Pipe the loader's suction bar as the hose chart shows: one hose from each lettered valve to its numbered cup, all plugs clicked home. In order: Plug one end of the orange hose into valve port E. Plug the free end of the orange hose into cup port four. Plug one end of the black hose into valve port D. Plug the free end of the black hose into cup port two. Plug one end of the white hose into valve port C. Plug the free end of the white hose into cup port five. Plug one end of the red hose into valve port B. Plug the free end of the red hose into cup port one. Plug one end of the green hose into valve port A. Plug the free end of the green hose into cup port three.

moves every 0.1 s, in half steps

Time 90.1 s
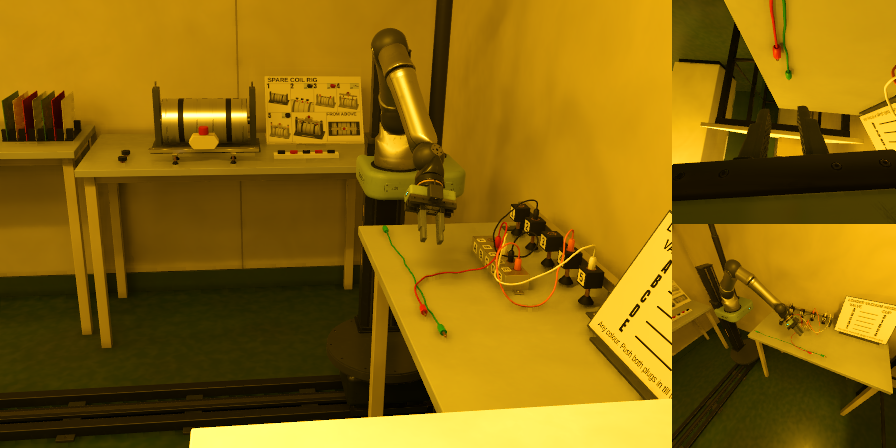C521 R554651615500562421599512509028e534559730

R474558457505508476500
R483540472501502490500
R490526483
R497512494
hold
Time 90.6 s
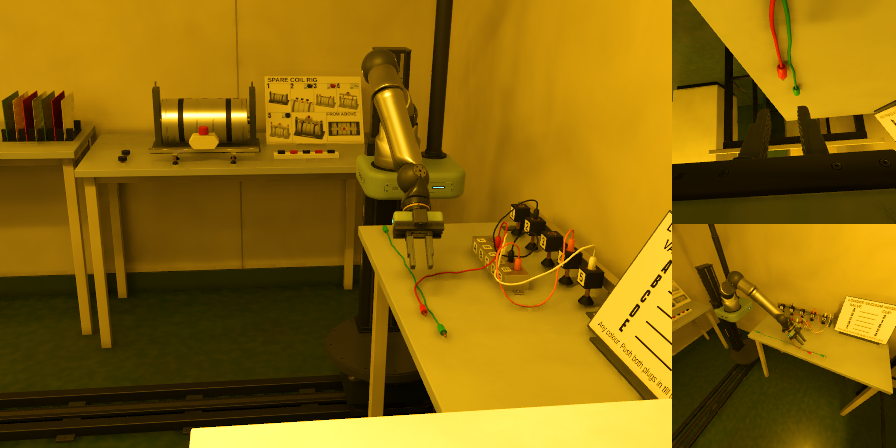C521 R550661608504563422600500506028e529570724

hold
hold
R501506492
R502516484
R503530472
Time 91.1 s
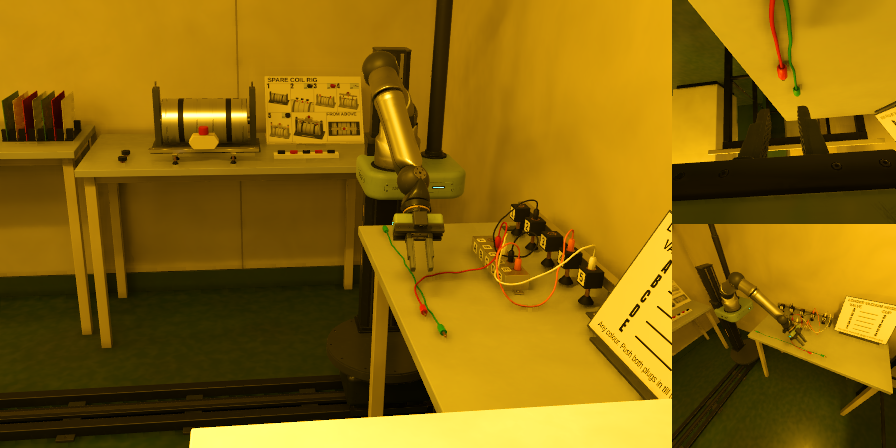C521 R550662606504563422600500506028e530572722

R502542462
R503554456502502500500
R502554458
R503542470
R500532484
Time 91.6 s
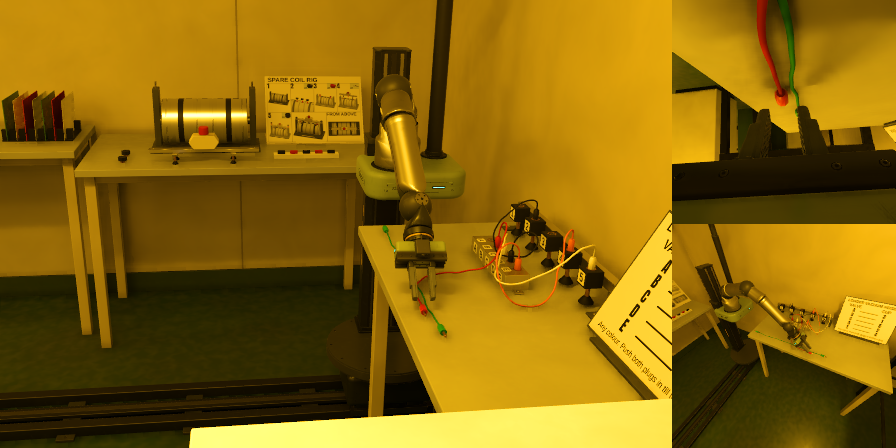C521 R551675596504564423600500505028e538586714

R499520492
R500510496
R500504498
hold
hold
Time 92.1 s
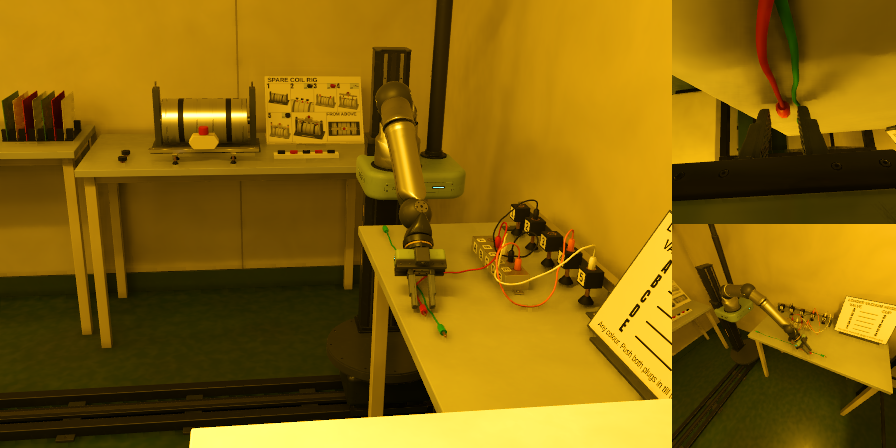C521 R550678595504564423600500505028e538589713

R500500500498500500472
hold
hold
hold
hold
hold
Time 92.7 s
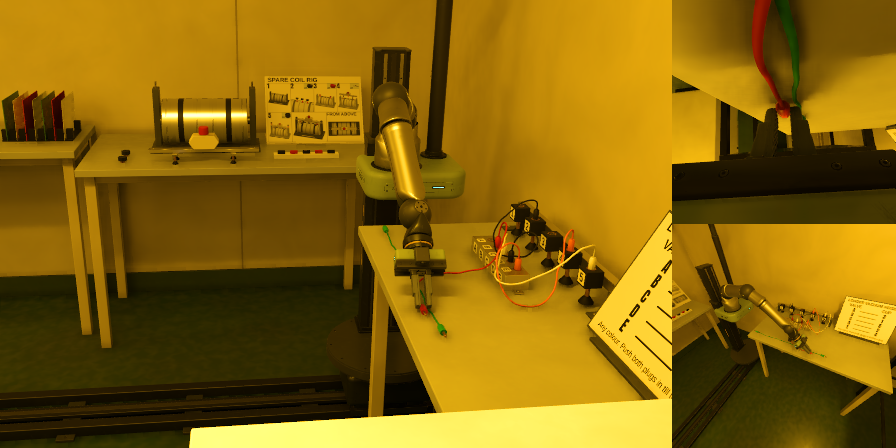C521 R550678595504563422600500505013e536589713

R500474502
R500448504
R499436506
R499444506
R500466504
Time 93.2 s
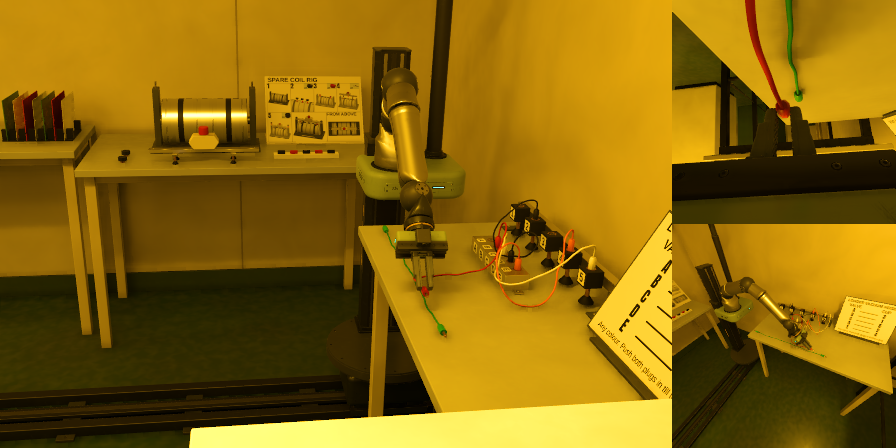C521 R550666596504563422600500505013e543579716

hold
R500500500
hold
hold
hold
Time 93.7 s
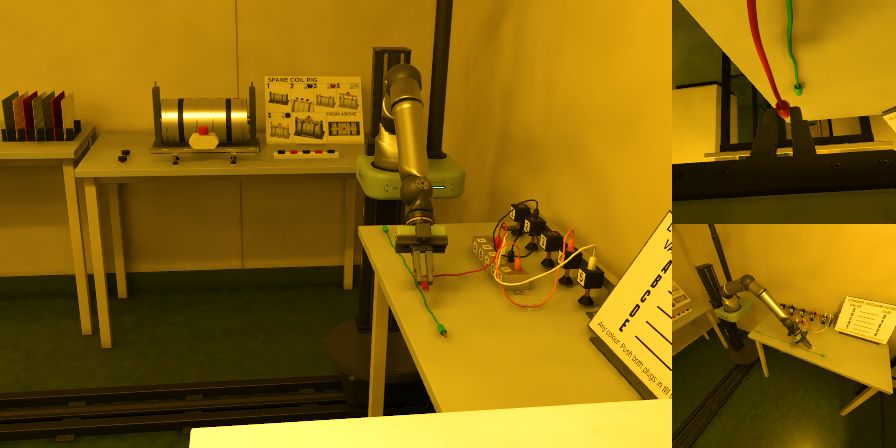C521 R550665596504563422600500505013e544578717

R504492504
R511480513500498502500
R517462526499494506500
R524446539499486512500
R535428552497470526500
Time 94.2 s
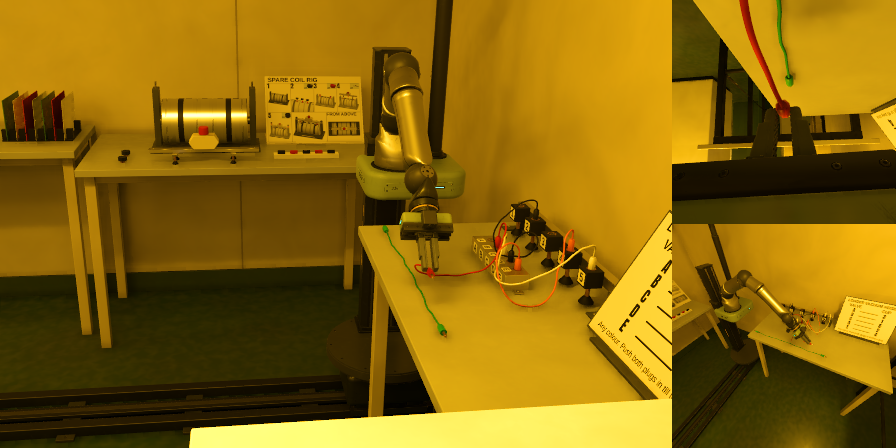C521 R554657601505563422599505511013e542569722

R542418563494454542500
R547422567489440551500
R547432567486432559500
R549446570486430561500
R554456576484430561500
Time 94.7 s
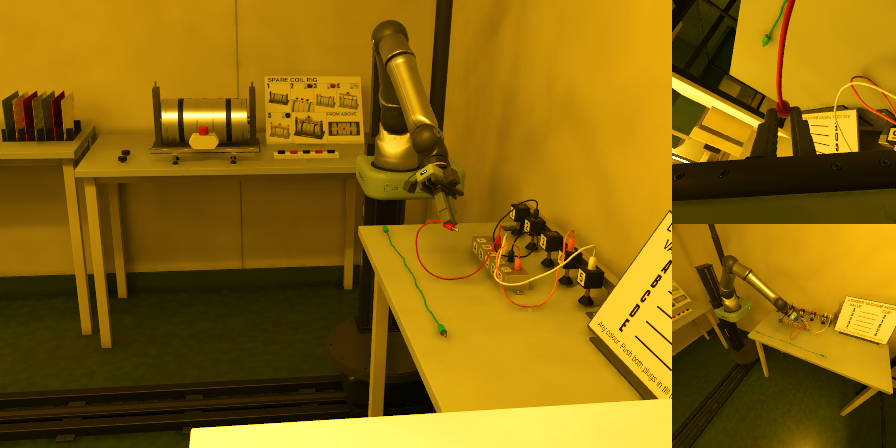C521 R565638617516560421571548551013e535551737

R556470580482428560500
R558480583482428560500
R559490585480428558500
R559498587480428556500
R557502586478426554500
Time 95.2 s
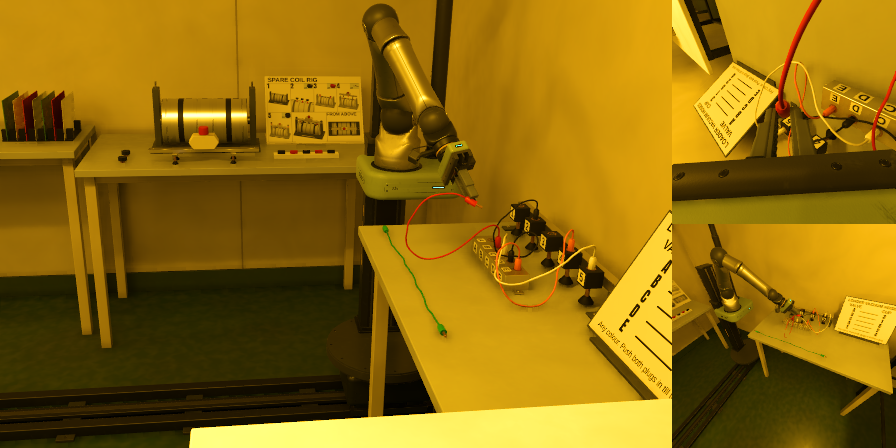C521 R583632642535561429483579559013e529542749

R559504589476426554500
R557504588474426552500
R557504586475424550500
R555504586475424548500
R555502586473424545500
